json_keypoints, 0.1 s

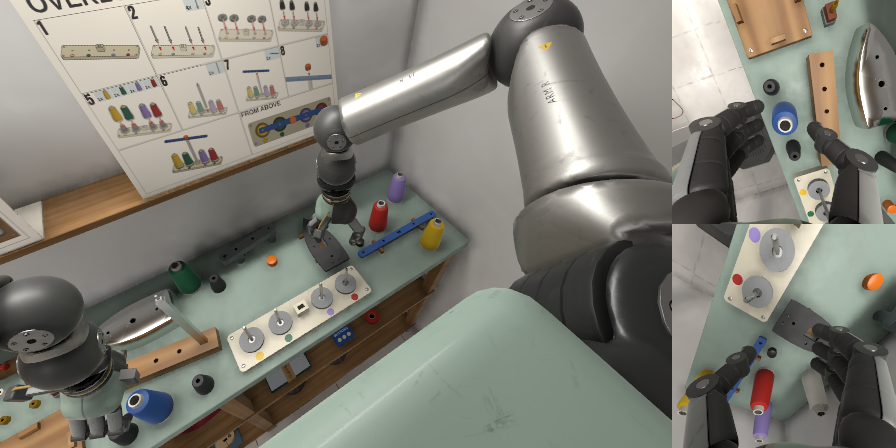R 494 -284 151, 2 -3 -100, 80 60 0, 65, tips 0 -42 145, 23 40 147, 0 40 146, -23 39 147. L 399 231 158, 9 26 -96, 93 -38 -1, 50, tips 0 37 145, 23 -31 147, 0 -31 146, -23 -31 146. Base. Camera 119 -41 753, 53 -34 -78, -54 -84 0
{"right": {"points": [491.1, -281.2, 270.4, 460.1, -309.8, 150.3, 527.9, -258.9, 150.7], "thumb": [0.0, -42.0, 145.0], "index": [23.0, 40.0, 146.5], "middle": [0.0, 40.4, 146.3], "ring": [-23.0, 39.5, 146.8]}, "left": {"points": [388.1, 200.4, 273.2, 431.8, 217.9, 157.5, 367.2, 244.4, 158.1], "thumb": [0.0, 36.6, 145.0], "index": [23.0, -31.0, 146.5], "middle": [0.0, -31.0, 146.0], "ring": [-23.0, -31.0, 146.0]}, "base": [0.0, 0.0, 0.000]}

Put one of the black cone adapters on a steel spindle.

{"right": {"points": [491.1, -281.4, 270.3, 460.4, -309.9, 150.2, 527.7, -259.3, 150.5], "thumb": [0.0, -42.1, 144.9], "index": [23.0, 41.0, 146.7], "ring": [-23.0, 39.5, 146.9]}, "left": {"points": [389.6, 222.2, 261.6, 429.4, 245.0, 145.8, 365.3, 263.2, 146.6], "thumb": [0.0, 33.6, 145.0], "index": [23.0, -32.0, 146.5], "middle": [0.0, -32.0, 147.0], "ring": [-23.0, -32.0, 147.0]}, "base": [-0.1, -0.2, 0.000]}
